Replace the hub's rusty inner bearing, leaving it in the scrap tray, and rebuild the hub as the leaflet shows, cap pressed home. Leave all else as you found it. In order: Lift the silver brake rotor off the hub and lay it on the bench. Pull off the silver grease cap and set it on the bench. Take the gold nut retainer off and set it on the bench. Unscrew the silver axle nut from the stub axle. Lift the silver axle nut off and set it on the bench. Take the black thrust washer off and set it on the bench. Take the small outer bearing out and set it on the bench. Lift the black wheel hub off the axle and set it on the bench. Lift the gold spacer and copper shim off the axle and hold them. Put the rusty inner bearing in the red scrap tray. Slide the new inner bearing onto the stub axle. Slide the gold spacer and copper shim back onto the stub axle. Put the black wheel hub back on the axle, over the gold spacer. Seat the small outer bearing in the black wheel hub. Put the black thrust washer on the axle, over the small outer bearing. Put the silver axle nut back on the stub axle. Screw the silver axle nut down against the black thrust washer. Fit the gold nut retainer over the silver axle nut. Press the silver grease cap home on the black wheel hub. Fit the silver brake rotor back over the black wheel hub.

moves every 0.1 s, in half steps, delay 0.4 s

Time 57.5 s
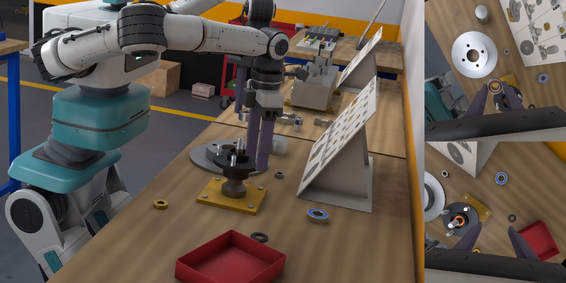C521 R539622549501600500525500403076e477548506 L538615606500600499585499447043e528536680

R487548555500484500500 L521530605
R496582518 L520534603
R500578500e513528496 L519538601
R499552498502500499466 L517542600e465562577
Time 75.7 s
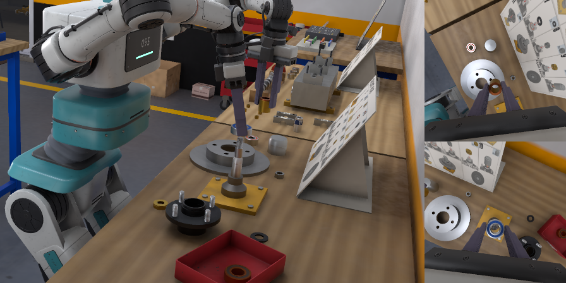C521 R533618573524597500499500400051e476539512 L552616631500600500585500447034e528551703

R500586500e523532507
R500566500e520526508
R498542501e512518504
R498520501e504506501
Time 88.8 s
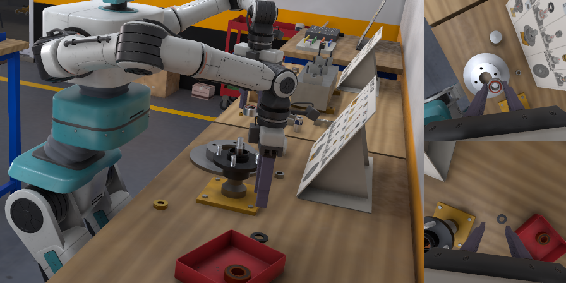C521 R544645528499600500492500400058e477559500 L541619624500600501585500447043e530548697

L481490401
R500498500 L483490398
L483494398
L483498406
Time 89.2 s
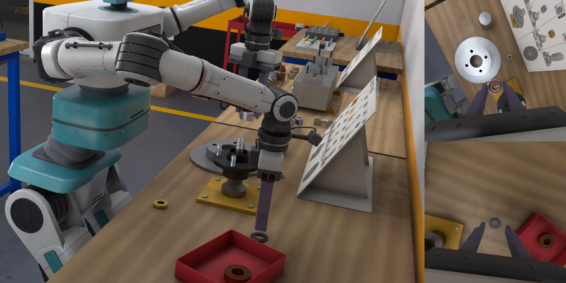C521 R545652524500600500485500401058e477562500 L537615601500600501585500447043e533543676

L487502422
L492502450
L497500478
hold
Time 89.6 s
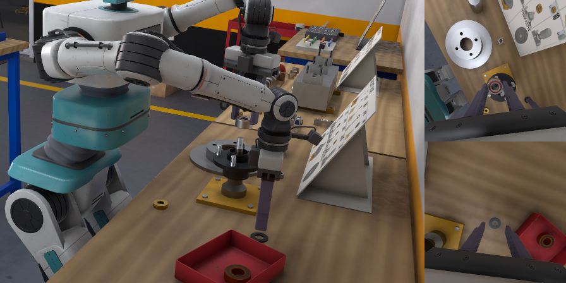C521 R545651524500600500485500401058e477562500 L533614580500600501585500447043e531543654

hold
hold
hold
hold
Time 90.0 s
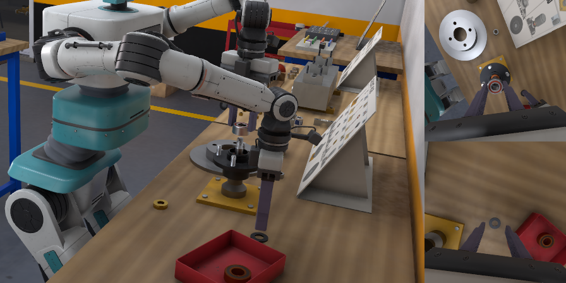C521 R545651524500600500485500401058e477562500 L532615573500600500585500447043e530544648

L503500501
hold
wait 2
R500526500 L500516500
R501550502 L500536500
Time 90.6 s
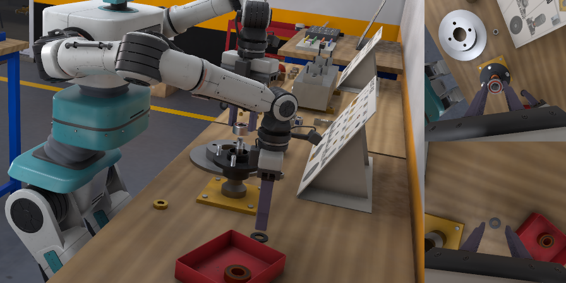C521 R545651524500600500485500401058e477562500 L533615573500600500585500447043e530544648

R501550502 L501554502
R500532500 L501558502
R500516500 L498548501
L500532500
L500516500
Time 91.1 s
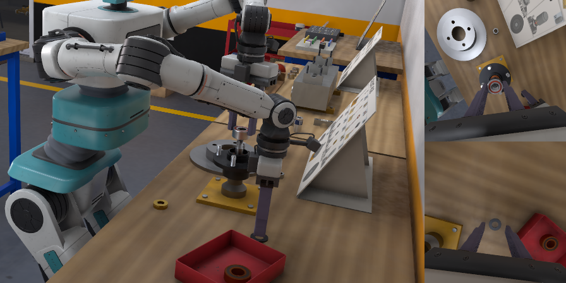C521 R545658524500600500485500401058e479566500 L533620573500600500585500447043e531546648

R500500500
R499500498500500500467
hold
R500500500
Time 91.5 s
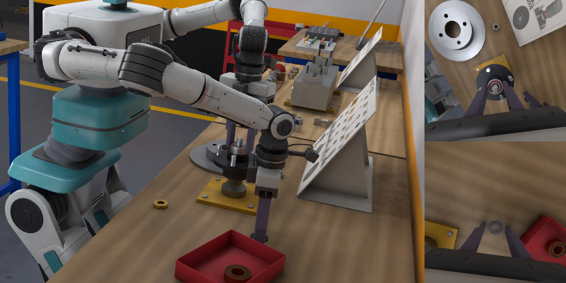C521 R545661524500600500485500401058e479567500 L532629573500600500585500447043e533550647

hold
hold
hold
hold
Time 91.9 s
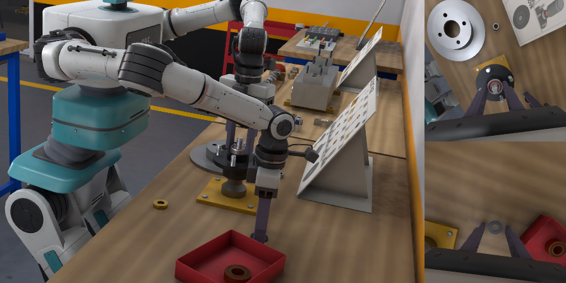C521 R545661524500600500485500401052e479567500 L532629573500600500585500447043e533550647

hold
L500502500501500502519
hold
hold
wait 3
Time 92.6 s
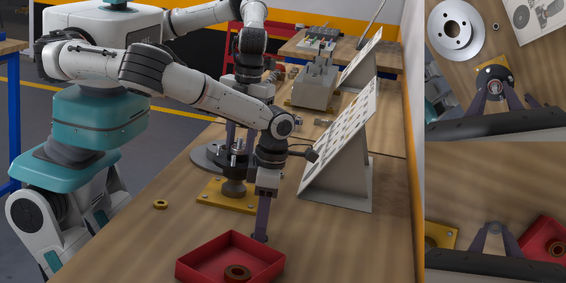C521 R545661524500600500485500401039e479567500 L532629573500600500585500447043e533550647

hold
L500500500
R500494500 L500490500
R500480500 L500474500
R499456503 L500454500
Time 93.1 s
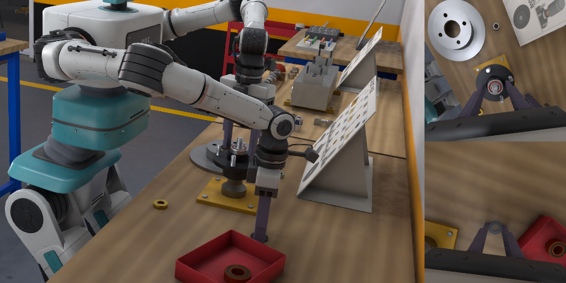C521 R545661524500600500485500401039e479567500 L532630573500600500585500447062e533550647

R498428507 L500440500
R496410518 L514450516500500500480
R491406530 L538476544
R487412544e494450515 L558504567
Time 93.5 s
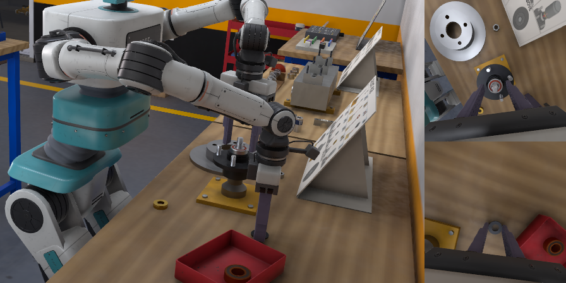C521 R545657524500600500485500401039e478565500 L532624573500600500585500447062e532548648

R485418556 L565528575
R482428567 L563544574
R481438576 L562552570
R477450584 L558556567
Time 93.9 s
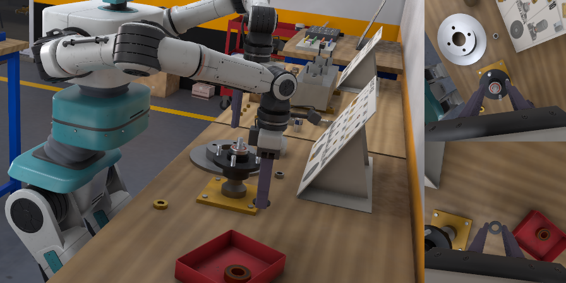C521 R544637531501600500485500401039e476555501 L540618581500600500585500447042e533546656

R475458589 L556564566
R476468592 L552570561
R476478597 L550574555
R477488588e518476542 L543574547e505530528
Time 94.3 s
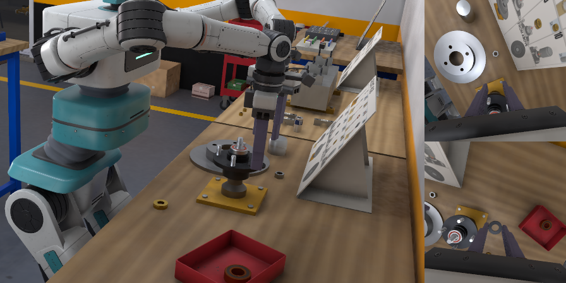C521 R539623547501600499485499401039e476547506 L553629597499600500585500447042e537552670

R481496574 L531566536
R487500549 L518544521
R494502521 L510520509
hold
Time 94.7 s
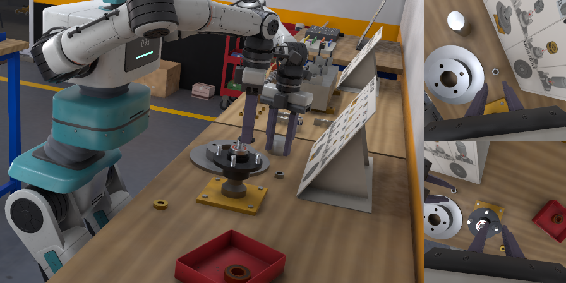C521 R534618565500600499485499401039e479542513 L563643608499600500585501447042e539559677

hold
hold
hold
hold
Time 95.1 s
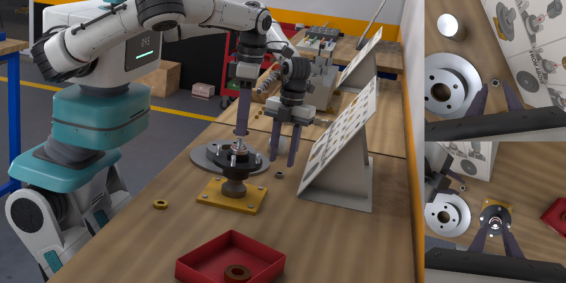C521 R532618573500600500485500401039e482540519 L567651612499600500585500447042e540563679

L497498499
hold
L499500498
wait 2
R500520500 L500506500500490500500
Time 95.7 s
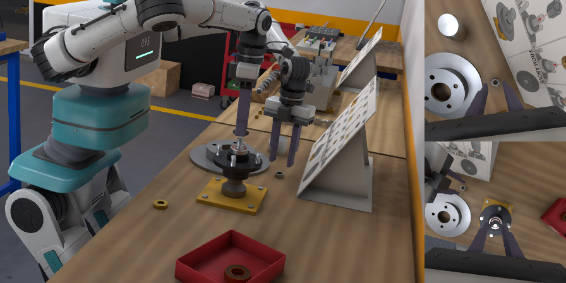C521 R532618573500600500485500401039e482540518 L566651612500600500585500447042e539563679

R500542500 L500512500500480500500
R502548499 L500530500500478500500
R500538500 L500544500500482500500
R500522500 L501540502500488500500
L500526500499496498471
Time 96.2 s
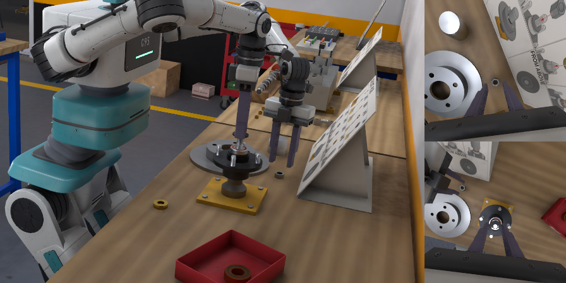C521 R532622573500600500485500401039e483542518 L566652612500600500589500453042e540564679

L500514500
L500508500500500500500
hold
hold
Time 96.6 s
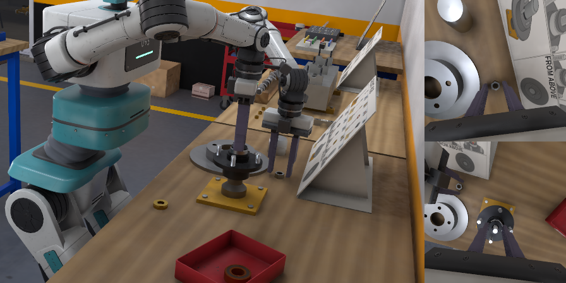C521 R532627573500600500485500401039e484544518 L566660612500600500592500462042e540567678

hold
hold
hold
R500502500500500500519
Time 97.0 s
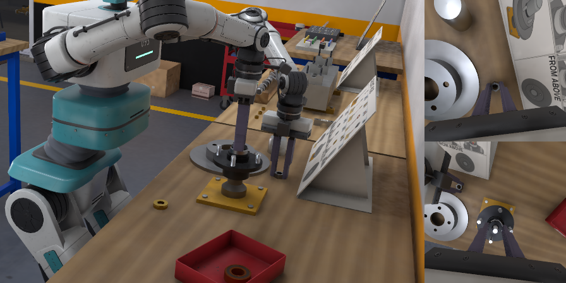C521 R532627573500600500485500401039e484544518 L566661612500600500592500462023e540568678

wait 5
R500478500 L500494500
R500442500 L500480500
R482438491500500500494 L497456499
R449468473 L494426496
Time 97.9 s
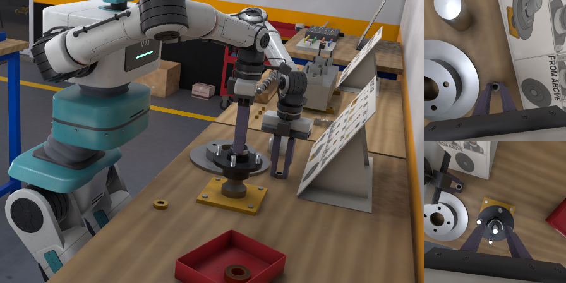C521 R532628573500600500485500401058e484544518 L566661612500600500592500462023e540568678

R423504460 L489408485
R416528457e445496443 L479404475
R416542458 L469412464
R417552460 L459420455
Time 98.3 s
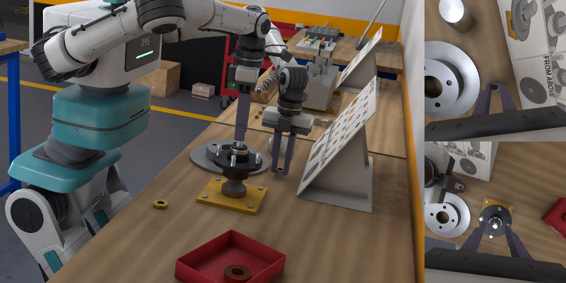C521 R529618572500600500485500401056e479539514 L566654612500600500592500462023e539563679

R421558461 L452428446
R427564464 L447438438
R432570466 L444450432500498500500e485464444
R437576469 L440460429
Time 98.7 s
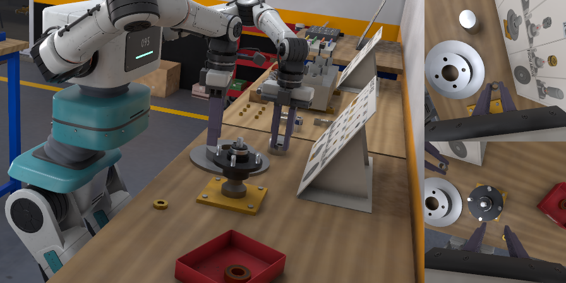C521 R511624563501600500485500401052e467540502 L561634606500600500592500462023e537554675

R445572474 L437468426
R459562480e490526482 L435478425
R475544487 L439486432
R490520495 L449496443
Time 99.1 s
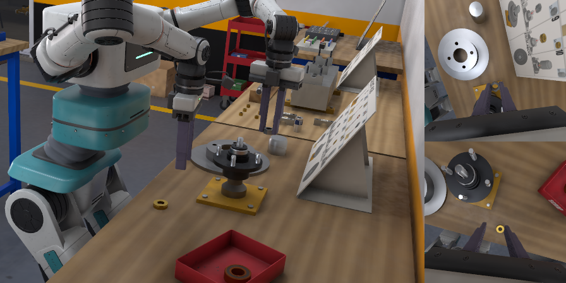C521 R496639555501600500485500401052e460547493 L549621592501600500593500462023e534546663

L468502460
L485502482
hold
hold
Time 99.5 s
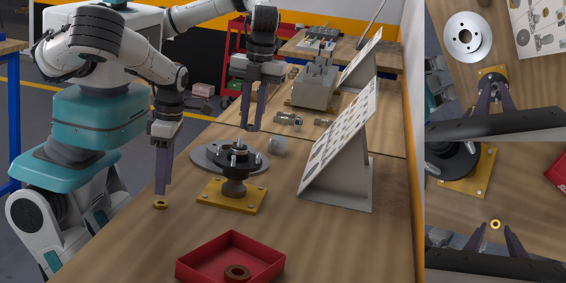C521 R488651551500600500485500401052e458552490 L535617576500600501593500462023e530544650

hold
hold
L500516500
L501532502
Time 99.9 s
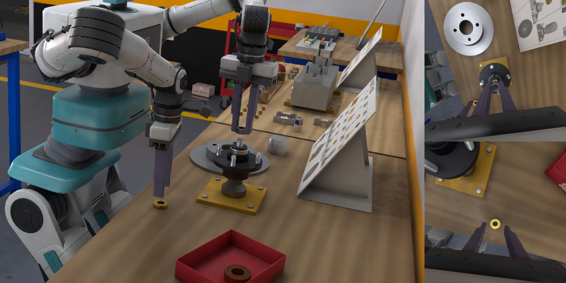C521 R488651551500600500485500401052e458552490 L532617573500600500593500463023e530544648

L501536502
L502526499
L500514500
hold
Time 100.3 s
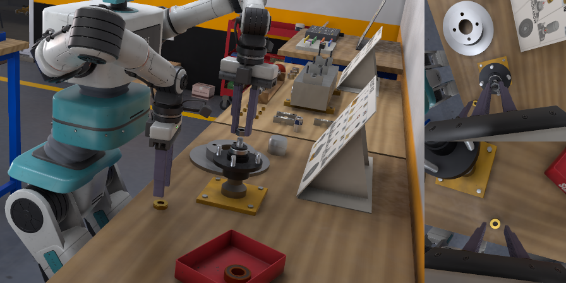C521 R488651551500600500485500401052e458552490 L532620573500600500593500462023e530544648

hold
L500502500500548500500
L500502500500596500500
L500502500500614500500
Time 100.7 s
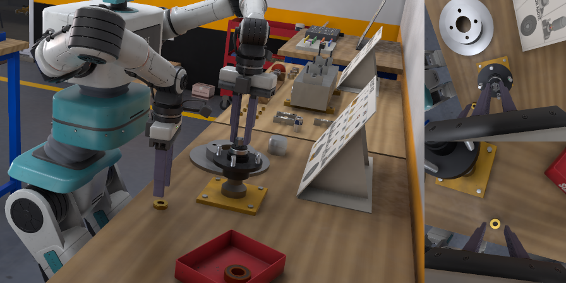C521 R488651551500600500485500401052e458552490 L532624573500600500593500463023e531547647

L502502499500616500500
L502502499500616500500
L502502499500616500500
L502502499500616500500
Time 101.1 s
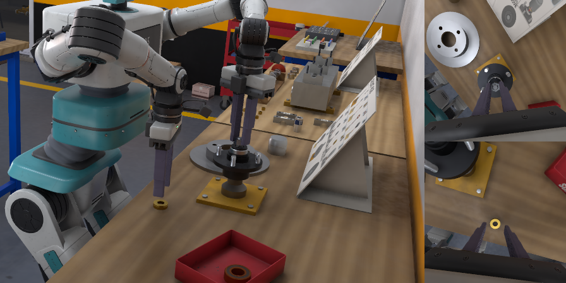C521 R488651551500600500485500401052e458552490 L532624573500600500558500419023e533550648

L501502497500616500500
L501502497500616500500
L501502497500616500500
L501502497500616500500
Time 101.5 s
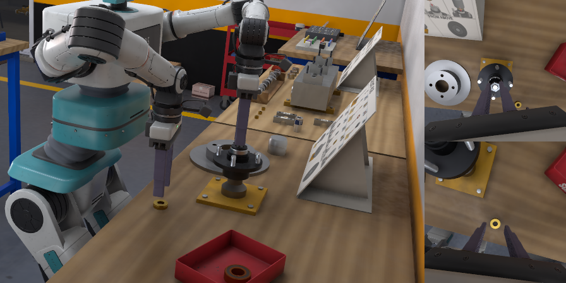C521 R488651551500600500485500401052e458552490 L532624573500600500475500403023e535555648

L501502497500616500500
L501502496500616500500
L501502496500616500500
L501502496500616500500e501508496
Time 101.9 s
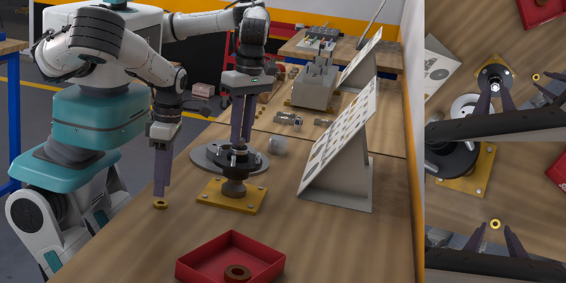C521 R488651551500600500485500401052e458552490 L532624573500600500415500447023e536558648

L499502496500616500500
L499502496500616500500
L499502496500616500500
L499502496500616500500
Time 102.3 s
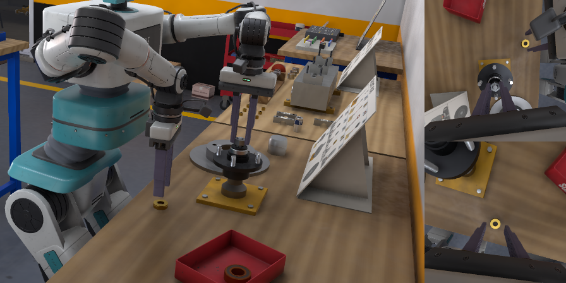C521 R488651551500600500485500401052e458552490 L533624573500600500409500542023e537562648

L499502496500616500500
L497502497500616500500
L497502499500616500500
L497502499500616500500
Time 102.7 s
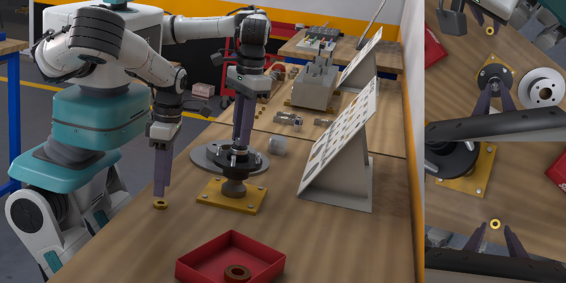C521 R488651551500600500485500401052e458552490 L533624573500600500473500596023e537564648

L497502499500608500514
L497502499500568500500
L497502499500524500500
L498502501500504500500
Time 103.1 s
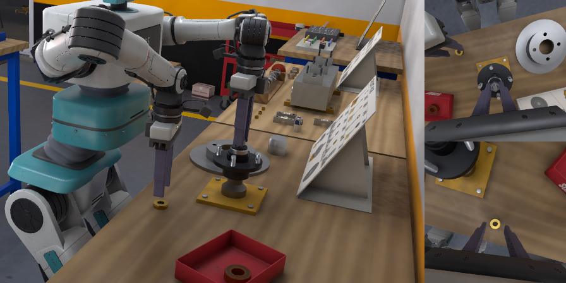C521 R488651551500600500485500401052e458552490 L533624573500600500556500583023e538567648

L500500500
hold
hold
hold
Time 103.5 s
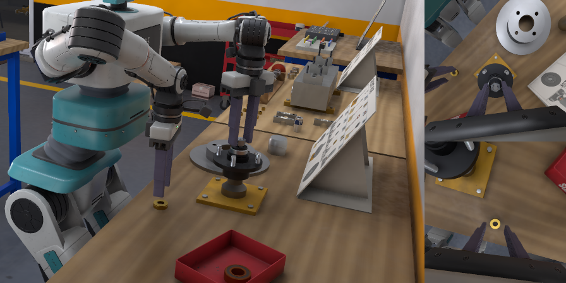C521 R488651551500600500485500401052e458552490 L532625573500600500579500562037e538568647

L500500500500452500500
L500500500500404500500
L500500500500386500500
L500500500500384500500e498484501
L500500500500384500500
L500500500500384500500
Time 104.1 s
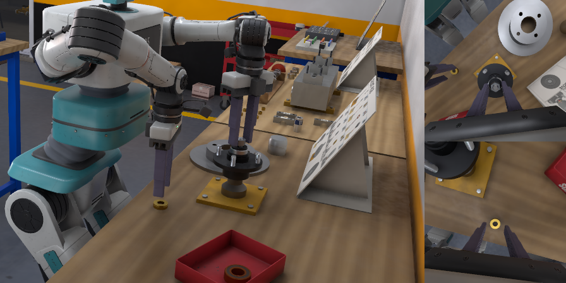C521 R488651551500600500485500401052e458552490 L532625573500600500561500579037e538567647

L500500500500384500500
L500500500500384500500
L500500500500384500500
L500500500500384500500
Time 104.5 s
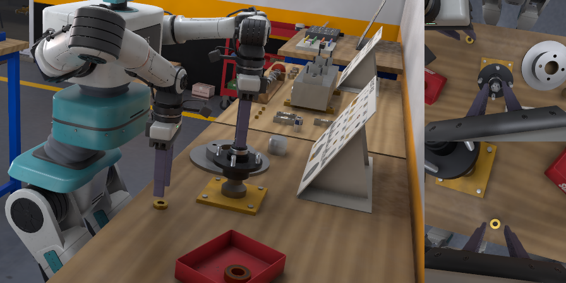C521 R488651551500600500485500401052e458552490 L532625573500600500479500598037e537564647

L500500500500384500500
L500500500499384498500e496484501
L500500500499386498500
L500500500498386501500
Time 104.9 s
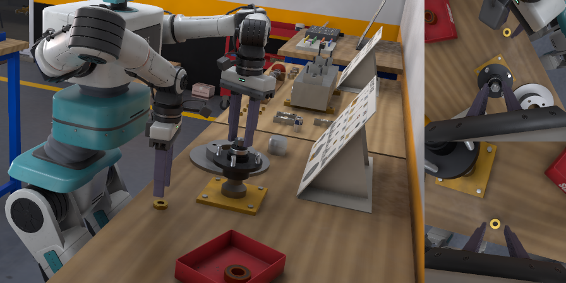C521 R488651551500600500485500401052e458552490 L532625573500600501417500556037e537563647

L500500500498384501500
L500500500500384500500e494478500
L500500500500384500500
L500500500500384500500
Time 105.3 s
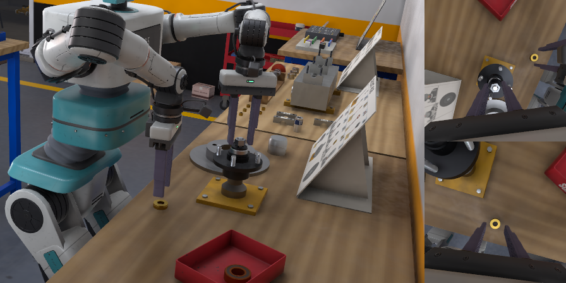C521 R488651551500600500485500401052e458552490 L532625573500600500407500463037e536559648

L500500500500384500500
L500498500500384500500
L500498500500386500500
L500500500500386500500
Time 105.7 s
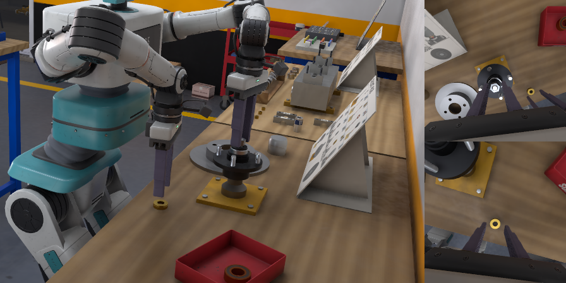C521 R488651551500600500485500401052e458552490 L532625573500600500470500405037e535555648

L500500500500384500500
L500500500500392500475
L500500500500432500500
hold
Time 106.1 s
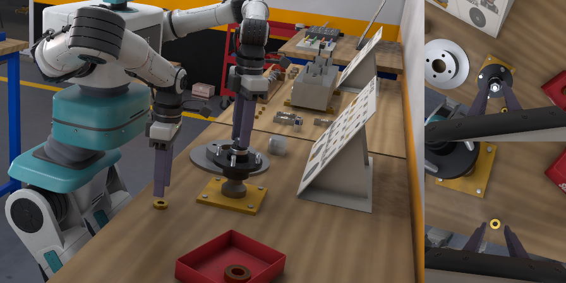C521 R488651551500600500485500401052e458552490 L532625573500600500544500410037e534552648

hold
hold
hold
hold
